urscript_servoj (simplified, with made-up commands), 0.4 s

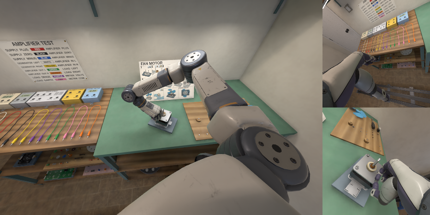R joints 94 33 -119 90 103 -105 -163, 465 -266 81, -3 -10 -99, -79 -61 9, 0, tips 17 34 106, 19 56 108, 6 43 74, -10 40 66, -21 39 60. L joints 89 96 -50 126 94 -90 31, 380 400 386, 0 0 -100, -100 0 0, 96, tips 15 12 123, 21 -106 124, 4 -106 125, -13 -107 122, -28 -104 102. Torso joints 696. Base. Camera 114 -47 608, 55 -40 -73, -59 -81 0
right: servoj([1.6358, 0.5735, -2.0700, 1.5663, 1.7961, -1.8287, -2.8395])
right: rq_move(254)
right: set_thumb([0.017, 0.034, 0.106])
right: set_index([0.019, 0.056, 0.108])
right: set_middle([0.006, 0.043, 0.074])
right: set_ring([-0.010, 0.040, 0.066])
right: set_little([-0.021, 0.039, 0.060])
left: servoj([1.5600, 1.6750, -0.8737, 2.1996, 1.6477, -1.5685, 0.5482])
left: rq_move(0)
left: set_thumb([0.015, 0.012, 0.123])
left: set_index([0.021, -0.106, 0.124])
left: set_middle([0.004, -0.106, 0.125])
left: set_ring([-0.013, -0.107, 0.122])
left: set_little([-0.028, -0.104, 0.102])
set_torso([0.696])
set_base([0.000, 0.000, 0.0000])

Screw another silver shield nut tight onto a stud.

right: servoj([1.5763, 0.6651, -1.9888, 1.4354, 2.0410, -1.7123, -2.3682])
right: rq_move(255)
right: set_thumb([0.018, 0.043, 0.102])
right: set_index([0.020, 0.049, 0.104])
right: set_middle([0.006, 0.043, 0.069])
right: set_ring([-0.009, 0.040, 0.061])
right: set_little([-0.020, 0.040, 0.055])
left: servoj([1.5555, 1.6932, -0.8913, 2.2138, 1.6438, -1.5432, 0.5469])
set_torso([0.703])
